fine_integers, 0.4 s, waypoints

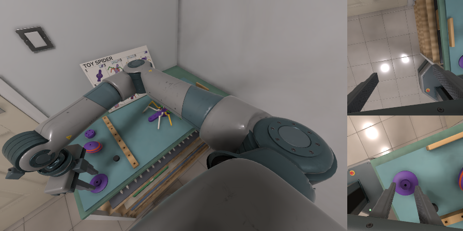R 402 118 867, 0 0 -100, 88 -47 0, 44. L 469 401 1034, 0 0 -100, 0 -100 0, 128. Base. Head -39 49. Camera 115 -46 1383, 51 -41 -76, -63 -78 0
40231,11773,86746,26907,16172,-26,4393,46916,40139,103378,31380,-4,22,12800,0,0,0,-6816,8553

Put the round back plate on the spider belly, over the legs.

40201,11628,83412,26929,16187,40,4393,46922,40137,103372,31382,-5,23,12800,1,-1,2,-6794,8555
